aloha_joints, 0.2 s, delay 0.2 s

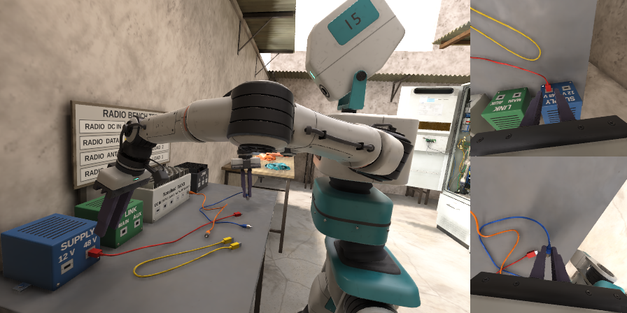R joints 67 53 -66 110 89 -101 -56, 396 -235 80, -15 8 -99, -93 -34 11, 13. L joints 105 46 -113 78 91 -61 32, 641 320 122, 38 -1 -92, 1 100 -1, 31. Torso joints 381. Base. Camera 230 774 397, 22 -96 -14, -97 -24 8
[1.829, 0.797, -1.970, 1.356, 1.597, -1.062, 0.564, 0.24, 1.178, 0.932, -1.145, 1.913, 1.557, -1.765, -0.972, 0.10, 0.381, 0.000, 0.000, 0.000]

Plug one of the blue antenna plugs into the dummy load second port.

[1.830, 0.796, -1.970, 1.356, 1.597, -1.063, 0.564, 0.24, 1.186, 1.030, -1.116, 1.777, 1.434, -1.673, -0.668, 0.00, 0.381, 0.000, 0.000, 0.000]
